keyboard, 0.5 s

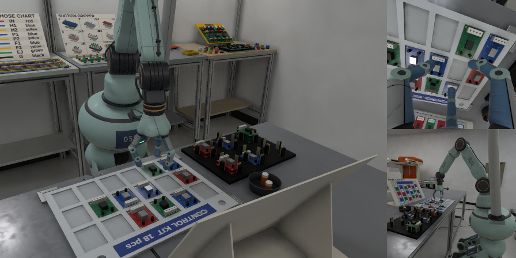R -91 458 801, 0 100 -1, 91 0 41, 74, tips 0 -45 146, 39 22 147, -39 22 147. Base. Camera 528, 2 40 91, 100 -5 0

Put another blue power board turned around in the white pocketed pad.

> d84 r6 w102 q40 x1
